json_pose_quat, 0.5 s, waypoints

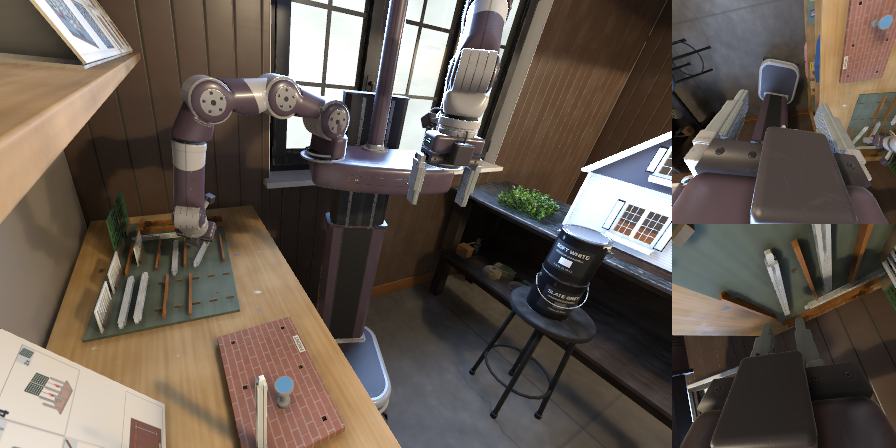R 79 -548 937, -71 -11 -70, -3 -98 19, 31. L 415 1 1243, 0 0 -100, 0 -100 0, 94. Base. Camera 931 -300 1448, -87 17 -46, 14 98 11
{"right": {"position": [0.079, -0.548, 0.937], "rotation": [0.080, 0.919, -0.049, -0.382], "gripper": 0.031}, "left": {"position": [0.415, 0.001, 1.243], "rotation": [0.001, -1.000, 0.000, 0.001], "gripper": 0.094}, "base": [0.000, 0.000, 0.000]}

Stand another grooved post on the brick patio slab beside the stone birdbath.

{"right": {"position": [0.005, -0.561, 0.870], "rotation": [0.086, 0.918, -0.047, -0.385], "gripper": 0.022}, "left": {"position": [0.414, 0.000, 1.243], "rotation": [0.000, -1.000, 0.000, 0.000]}}
